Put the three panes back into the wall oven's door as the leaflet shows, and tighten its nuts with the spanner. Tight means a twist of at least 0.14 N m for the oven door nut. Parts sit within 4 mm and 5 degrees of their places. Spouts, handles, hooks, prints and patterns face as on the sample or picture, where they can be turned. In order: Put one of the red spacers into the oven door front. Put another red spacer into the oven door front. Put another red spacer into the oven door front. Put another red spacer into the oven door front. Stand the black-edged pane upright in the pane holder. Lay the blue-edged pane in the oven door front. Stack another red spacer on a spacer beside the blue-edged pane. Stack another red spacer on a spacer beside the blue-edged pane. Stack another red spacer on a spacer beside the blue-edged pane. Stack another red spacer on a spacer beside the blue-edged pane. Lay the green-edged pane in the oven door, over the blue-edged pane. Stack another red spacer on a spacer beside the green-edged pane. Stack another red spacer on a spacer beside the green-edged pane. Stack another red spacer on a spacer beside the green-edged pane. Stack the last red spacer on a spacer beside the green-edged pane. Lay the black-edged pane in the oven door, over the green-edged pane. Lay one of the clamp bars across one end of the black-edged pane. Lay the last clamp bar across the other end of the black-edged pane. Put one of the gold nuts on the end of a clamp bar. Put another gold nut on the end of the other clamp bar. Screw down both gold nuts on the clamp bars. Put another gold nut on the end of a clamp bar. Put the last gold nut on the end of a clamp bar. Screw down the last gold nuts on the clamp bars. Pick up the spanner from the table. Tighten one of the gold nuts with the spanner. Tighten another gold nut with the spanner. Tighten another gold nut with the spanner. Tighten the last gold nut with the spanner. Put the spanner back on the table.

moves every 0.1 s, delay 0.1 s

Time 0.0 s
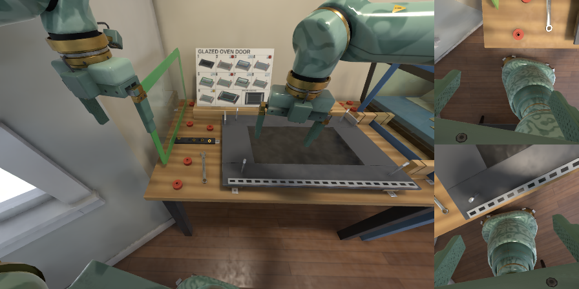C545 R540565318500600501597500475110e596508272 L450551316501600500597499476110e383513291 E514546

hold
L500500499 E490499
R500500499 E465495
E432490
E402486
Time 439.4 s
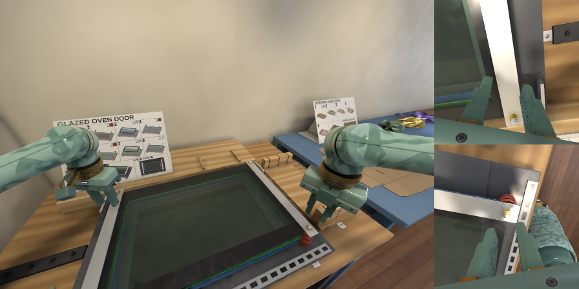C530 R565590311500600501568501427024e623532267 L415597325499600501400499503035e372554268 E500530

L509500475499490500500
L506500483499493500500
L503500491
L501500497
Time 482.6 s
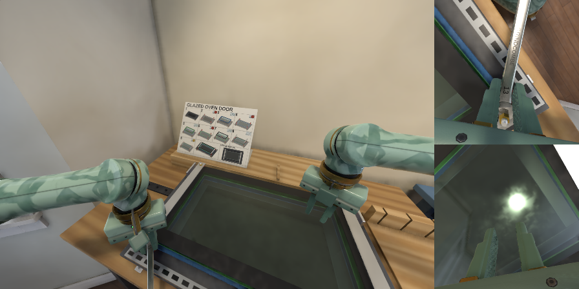C530 R565590311500600501568501427024e623532267 L456604299503600491406500466016e385554284 E500530

L490480514500505500500
L480487529500511500500
L474493538501514500500
L470498543501515500500
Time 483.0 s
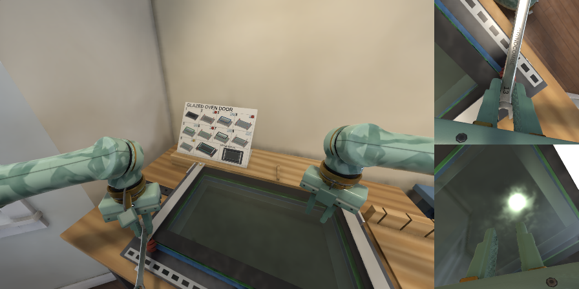C530 R565590311500600501568501427024e623532267 L451596308503600491403501477016e384549284 E500530

L470500544501516501500
L470500545502517501500
L470499545502516500500
L469500545502516500500
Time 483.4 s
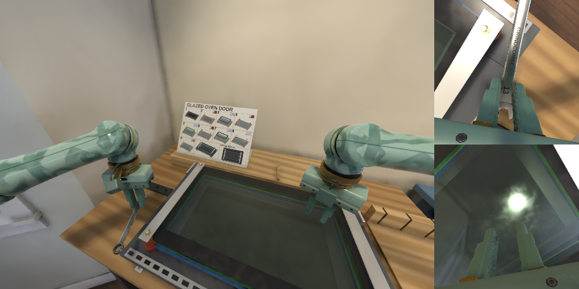C530 R565590311500600501568501427024e623532267 L437596327501600491400501502016e384552284 E500530

L470506544502516500500
L473514541502515501500
L479529532501512501500
L486543520501508501500
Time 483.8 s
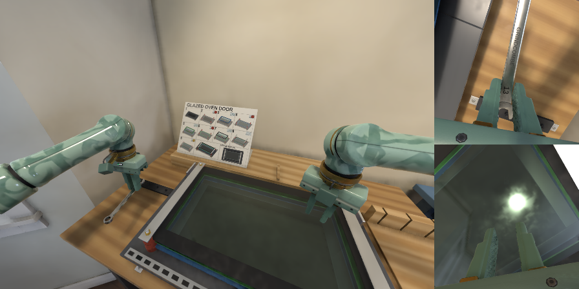C530 R565590311500600501568501427024e623532267 L425600346499600492403501524016e390556287 E500530

L493550510
L498552503
L500547500
L501540499
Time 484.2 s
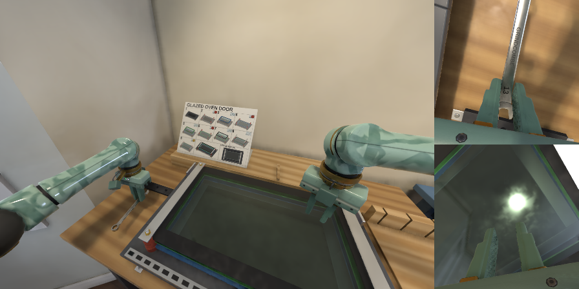C530 R565590311500600501568501427024e623532267 L422622349498600492404501529016e394569288 E500530

L500531499501500500500
L501522499
L501515499
L500510500500500500520
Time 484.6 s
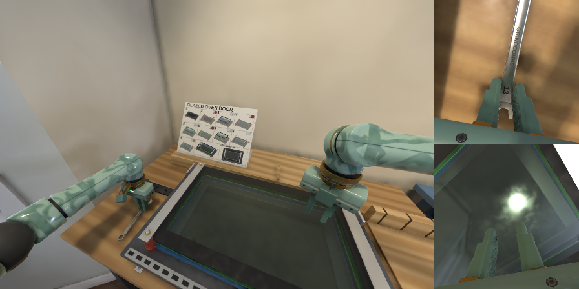C530 R565590311500600501568501427024e623532267 L422635349498600493404500529016e397576286 E500530

L500504500
L500501499
hold
hold
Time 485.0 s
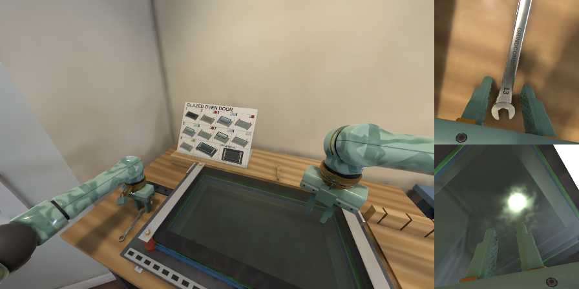C530 R565590311500600501568501427024e623532267 L422637349498600492404500529036e397577286 E500530

hold
R500494493500500500540 L500491500
R500486485500500500540 L500482499
R500477476500500500540 L500473497
R500470468500500500516 L498466496500500500540
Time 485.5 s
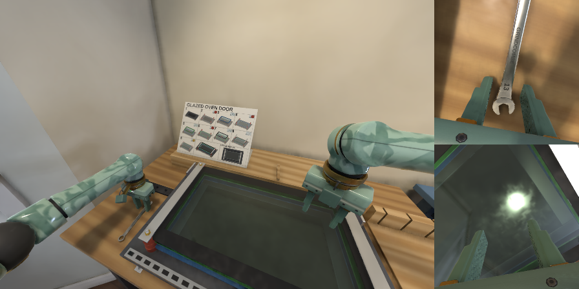C530 R565587308500600501568501427063e624530265 L422633349498600493404500529036e396576286 E500530

R499468465 L496460490500500500540
R499469467 L494455483500500500526
R499476475 L493453481
R500485483 L492453481
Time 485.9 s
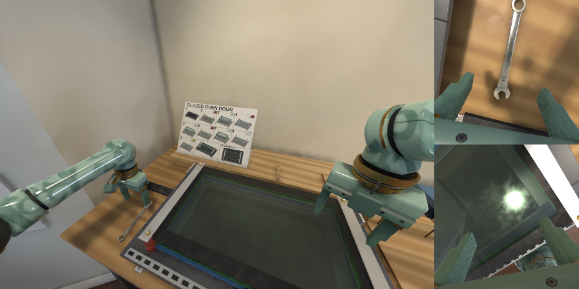C530 R565574294500600502568501427079e627525257 L421616345498600494404500529080e390567284 E500530

R500493491 L493456482
L494461484
L495471488
R500499500 L497480492
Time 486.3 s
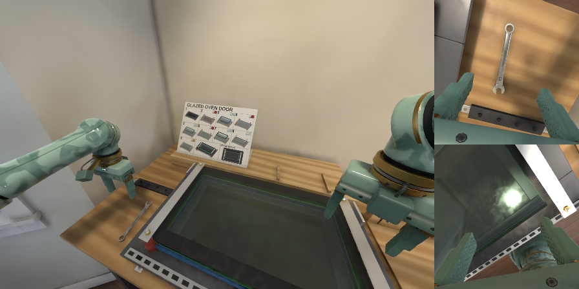C530 R565570290500600501568501427079e627523255 L418597338498600494404500529080e382556281 E500530

L499490496
hold
hold
hold
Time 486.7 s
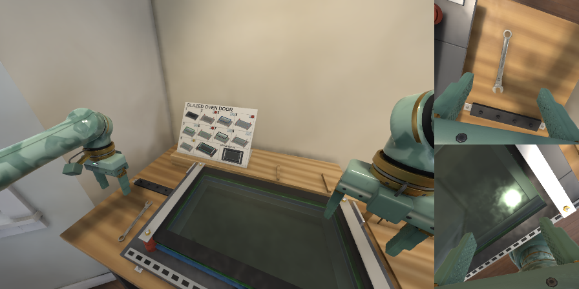C530 R565570290500600501568501427079e627523255 L417592336498600493404500529080e380553280 E500530

hold
hold
hold
hold
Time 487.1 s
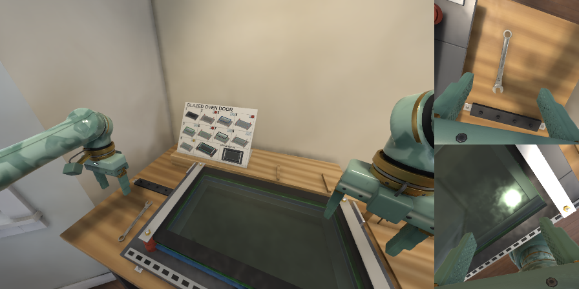C530 R565570290500600501568501427079e627523255 L417592336499600493404501529080e381553280 E500530

hold
hold
hold
hold
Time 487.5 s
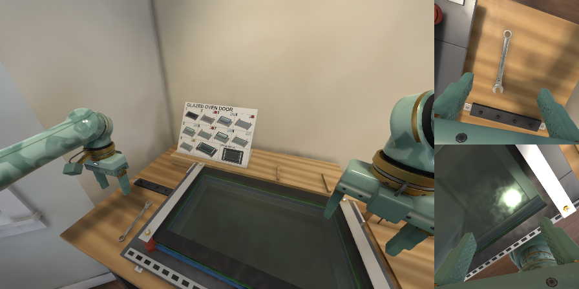C530 R565570290500600501568501427079e627523255 L417592336499600493404501529080e381553280 E500530

done
